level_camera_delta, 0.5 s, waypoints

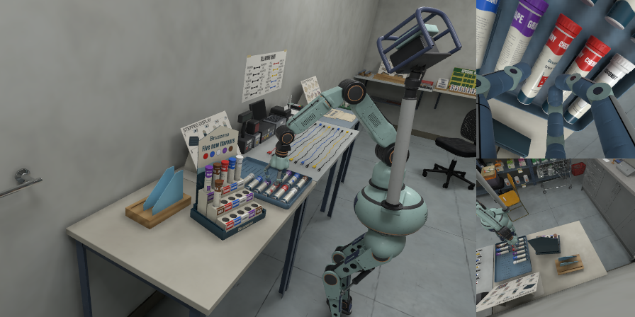R 269 783 1484, 0 100 4, 88 2 -48, 22, tips 0 -40 147, 7 4 147, -8 4 147. Base. Camera 853, 4 41 91, 99 -11 0

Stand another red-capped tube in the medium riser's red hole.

R501546509498503498499t500499500i499500499m501500500 B500500500
